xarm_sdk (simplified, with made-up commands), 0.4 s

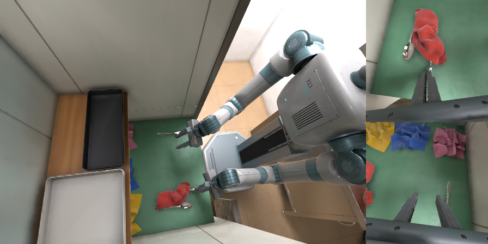R 575 -22 911, 50 0 -87, 0 -100 0, 50. L 489 233 824, 39 10 -92, 24 -97 0, 5. Base. Camera 696 257 1850, -16 -38 -91, -98 13 12
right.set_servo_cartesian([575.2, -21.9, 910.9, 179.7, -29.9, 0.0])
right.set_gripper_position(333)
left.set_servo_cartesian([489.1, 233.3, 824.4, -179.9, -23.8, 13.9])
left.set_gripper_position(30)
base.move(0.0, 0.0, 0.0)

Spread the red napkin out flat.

right.set_servo_cartesian([575.1, -21.9, 910.8, 179.7, -29.9, 0.0])
left.set_servo_cartesian([481.7, 235.3, 821.3, -179.9, -23.8, 19.8])
left.set_gripper_position(7)
